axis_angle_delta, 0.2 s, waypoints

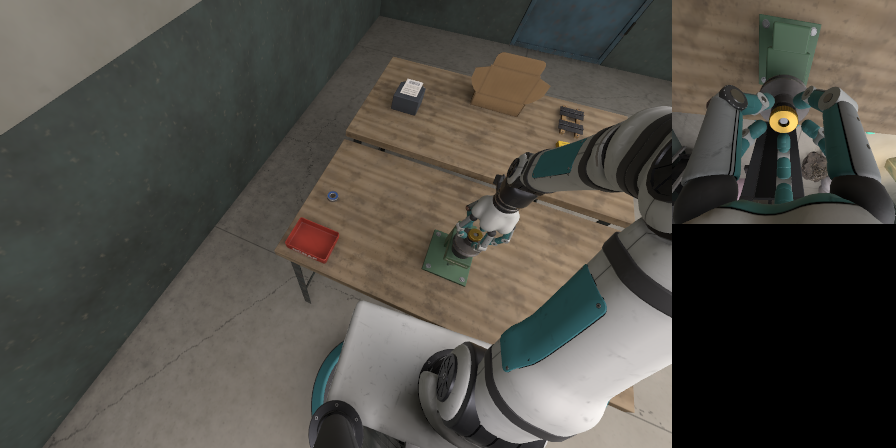R 467 -35 246, 0 0 -100, -79 -61 0, 48, tips 0 -32 147, 30 -10 146, 19 26 147, -19 26 146, -30 -10 146. Camera 5 209 924, 47 16 -87, 33 -94 0

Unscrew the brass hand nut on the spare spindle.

position: -0.1 0.0 0.0; rotation: 0.00 0.00 -1.00 21.5; gripper: 4.2; thumb: 0.0 0.4 0.0; index: -0.4 0.2 0.0; middle: -0.3 -0.4 0.0; ring: 0.3 -0.3 0.0; little: 0.4 0.1 0.0
